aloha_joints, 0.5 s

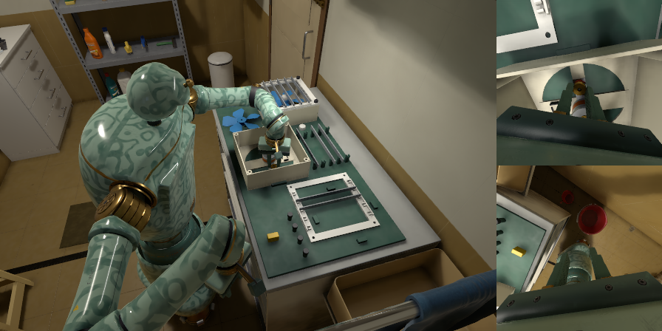R joints 136 77 -100 127 154 -128 121, 390 -339 996, 0 0 -100, -41 -91 0, 38. L joints 83 40 -66 120 132 -136 -144, 452 163 876, 1 1 -100, -100 1 -1, 23. Torso joints 210. Base. Camera 487 -575 1659, -12 67 -73, 99 14 -4
[1.457, 0.695, -1.155, 2.089, 2.298, -2.377, -2.519, 0.21, 2.370, 1.348, -1.746, 2.221, 2.683, -2.236, 2.112, 0.34, 0.210, 0.000, 0.000, 0.000]

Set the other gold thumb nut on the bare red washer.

[1.423, 0.686, -1.112, 2.087, 2.320, -2.429, -2.737, 0.17, 2.370, 1.349, -1.746, 2.221, 2.683, -2.236, 2.112, 0.34, 0.210, 0.000, 0.000, 0.000]
